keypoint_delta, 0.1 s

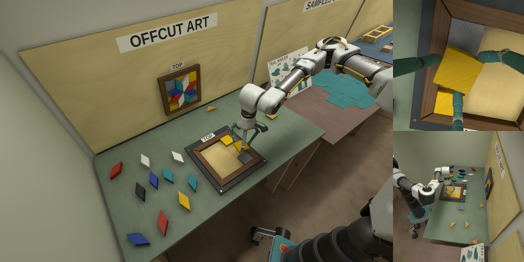R 185 706 557, 0 100 0, -96 0 -28, 58, tips 0 -33 199, 33 17 200, -32 17 199. Base. Camera 788, -4 73 68, 100 5 0

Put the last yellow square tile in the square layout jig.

R445505449485501496515500502t500502500i493498499m507498499 B500500500
